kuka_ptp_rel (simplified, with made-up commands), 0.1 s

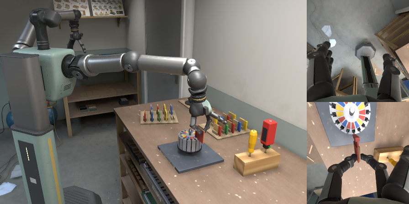R joints 35 109 -98 24 -57 66 75, -18 -925 184, 13 -11 -99, 70 -70 17, 3, tips 0 -9 145, 23 104 128, 0 11 147, -23 104 128. L joints 141 12 -144 64 -84 60 -149, 606 239 375, 0 0 -100, 0 -100 0, 126, tips 0 76 145, 23 -74 147, 0 -74 147, -23 -74 147. Torso joints 731. Base. Camera -987 -1121 678, 86 38 -35, 40 -92 -1

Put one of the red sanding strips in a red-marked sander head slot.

R: PTP_REL {A1 0.18, A2 0.16, A3 0.20, A4 0.23, A5 -0.38, A6 -0.35, A7 -0.32}
R: GRIP(0.0)
